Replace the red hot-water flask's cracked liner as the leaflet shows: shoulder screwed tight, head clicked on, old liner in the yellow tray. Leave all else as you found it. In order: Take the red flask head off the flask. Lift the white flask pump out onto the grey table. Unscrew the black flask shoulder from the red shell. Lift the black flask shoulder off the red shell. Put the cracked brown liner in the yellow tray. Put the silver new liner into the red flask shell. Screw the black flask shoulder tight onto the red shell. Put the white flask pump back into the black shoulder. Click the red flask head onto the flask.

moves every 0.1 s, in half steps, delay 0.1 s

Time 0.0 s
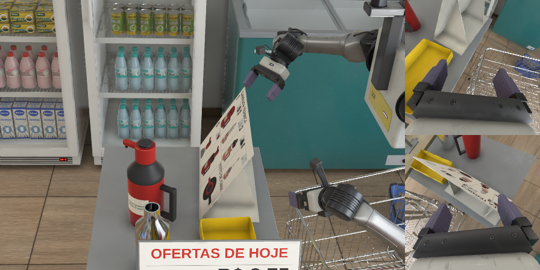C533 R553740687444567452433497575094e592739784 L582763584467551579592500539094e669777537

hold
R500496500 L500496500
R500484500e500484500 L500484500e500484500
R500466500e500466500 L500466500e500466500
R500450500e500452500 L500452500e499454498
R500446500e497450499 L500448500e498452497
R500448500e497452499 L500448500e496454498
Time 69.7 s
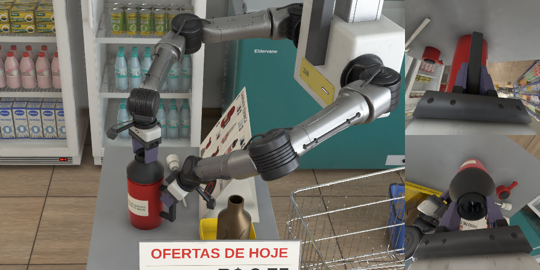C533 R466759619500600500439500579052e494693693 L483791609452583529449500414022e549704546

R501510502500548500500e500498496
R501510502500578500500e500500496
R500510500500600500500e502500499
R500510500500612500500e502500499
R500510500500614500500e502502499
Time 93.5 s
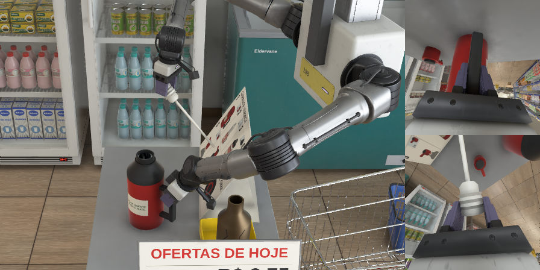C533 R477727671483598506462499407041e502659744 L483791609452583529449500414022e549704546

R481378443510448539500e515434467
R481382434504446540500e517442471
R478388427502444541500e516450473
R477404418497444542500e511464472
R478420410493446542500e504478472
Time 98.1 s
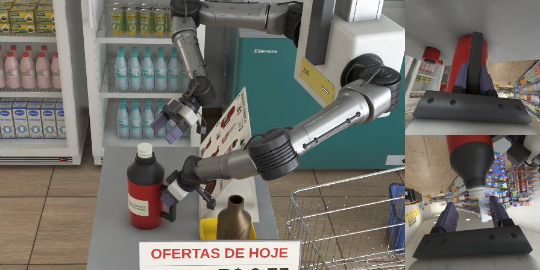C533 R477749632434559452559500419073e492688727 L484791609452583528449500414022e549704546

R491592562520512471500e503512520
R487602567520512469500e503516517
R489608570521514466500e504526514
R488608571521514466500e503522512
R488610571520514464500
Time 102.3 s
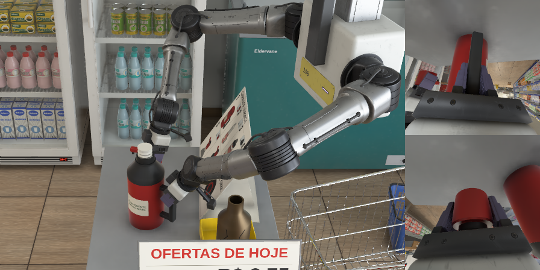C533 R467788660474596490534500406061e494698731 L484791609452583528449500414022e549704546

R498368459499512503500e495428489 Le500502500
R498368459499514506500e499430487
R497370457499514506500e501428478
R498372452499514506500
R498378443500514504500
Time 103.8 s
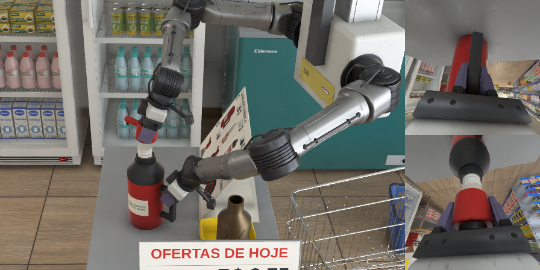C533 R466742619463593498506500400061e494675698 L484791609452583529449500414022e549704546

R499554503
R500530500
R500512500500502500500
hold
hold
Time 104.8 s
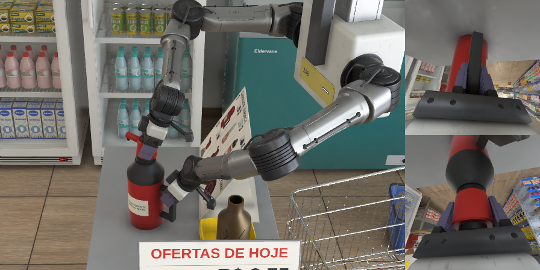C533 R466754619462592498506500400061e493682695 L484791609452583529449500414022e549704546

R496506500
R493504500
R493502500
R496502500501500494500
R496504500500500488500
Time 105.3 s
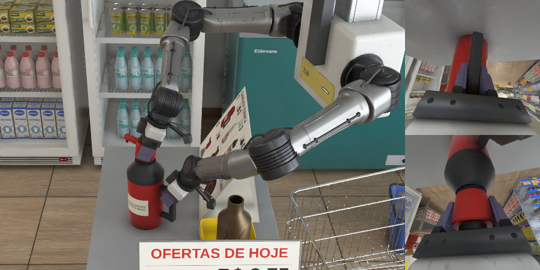C533 R465756619463593498506500400061e493683695 L483791609452583529449500414022e549704546

R496506500499500484500
R496506500500500486500
R498506501501500490500
R498508501
hold
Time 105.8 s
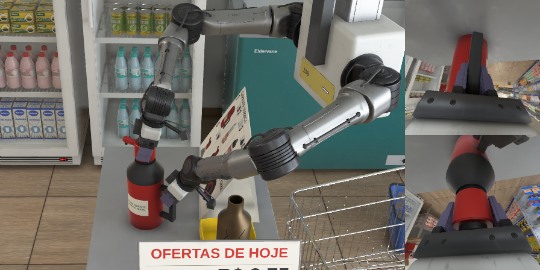C533 R464756619474597499506500400061e493685695 L484791609452583528449500414022e549704546

R498506501
hold
hold
R498510501501500502500
R500516500
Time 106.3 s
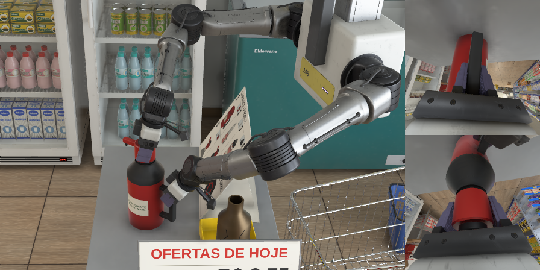C533 R464757619474597499506500400061e493686695 L483791609452583528449500414022e549704546

R500520500
R501522502
R501526502
R501528502
hold
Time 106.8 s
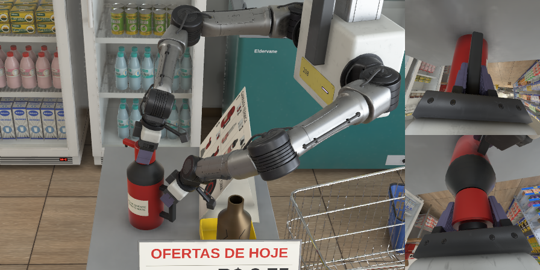C533 R464759619474596499506501400061e493687695 L483791609452583529449500414022e549704546

hold
R501512502
R501504502
R501498502
R501494502
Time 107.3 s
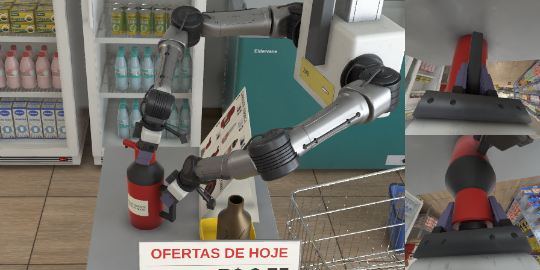C533 R464759619473596499506500400061e493687695 L483791609452583528449500414022e549704546

hold
hold
hold
R500500500
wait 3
R500500500500500500517 L499500498500500500516
hold
hold
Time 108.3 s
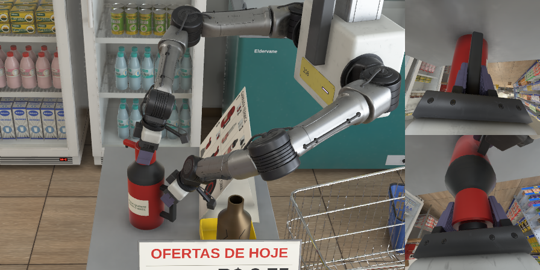C533 R465759619473596499506500400061e493687695 L484791609452583529449500414022e549704546

hold
hold
hold
R500498500
R503484501 L504492500
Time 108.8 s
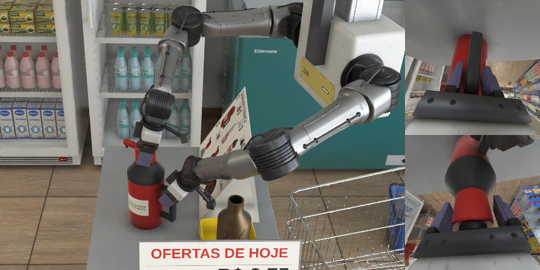C533 R465759619473596499506500400078e493687695 L483791608452583529449500414038e549704546

R507462500 L511482495
R514436500 L520464487
R522416498 L531450481
R523402500e504436514 L537424477
R521392499 L541404475
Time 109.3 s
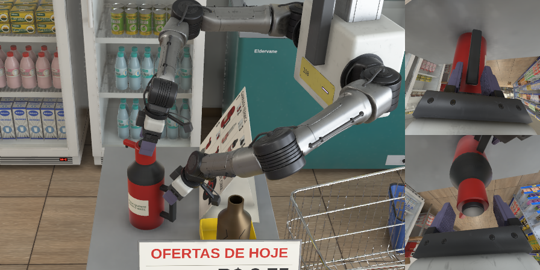C533 R467747619473596499506500400078e493681697 L487784606452583529449500414038e552699541

R513394502 L531394481
R507404500 L517396489
R501428502 L506414499
R500448500e507472503 L500438500
R500472500e506480501 L500468500
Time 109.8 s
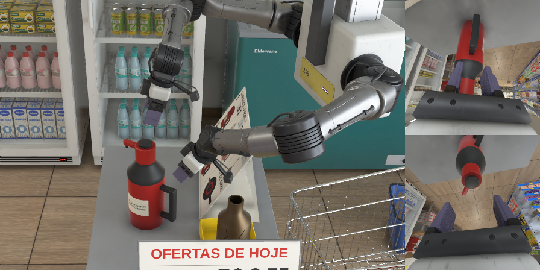C533 R470723619473596499506500400078e495667700 L494760602452583528449500414038e560681533

L500488500
hold
hold
hold
hold
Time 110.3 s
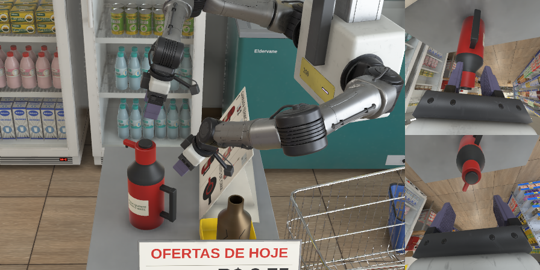C533 R470719619473596499506500400078e495665700 L494756602452583529449500414038e560678533

hold
hold
hold
hold
hold
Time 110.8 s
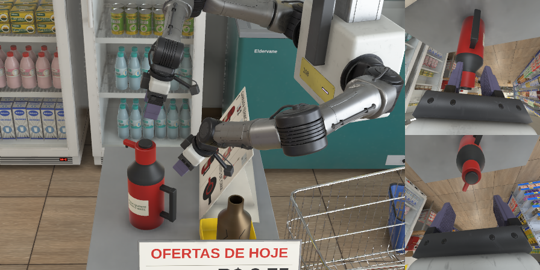C533 R470719619473596499506500400078e495665700 L494756602452583529449500414038e560678533

done
